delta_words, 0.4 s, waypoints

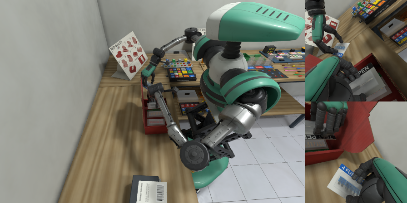R -32 609 815, -1 100 -1, -75 -1 -66, 35, tips 15 17 125, 22 67 125, 4 67 125, -12 64 122, -28 63 109. L 18 612 624, 0 100 0, 7 0 -100, 35, tips 15 -17 124, 21 -67 126, 4 -68 124, -12 -67 122, -28 -63 109. Base. Camera 713, -1 69 72, 100 1 0

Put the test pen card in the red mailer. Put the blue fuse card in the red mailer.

R right 0 close 15t501514498i500492498m500495498r500499500 L left 2 down 58 near 3 tipaway 0 close 14t501488498i500508498m500501500r500502499l500500500 B500500500
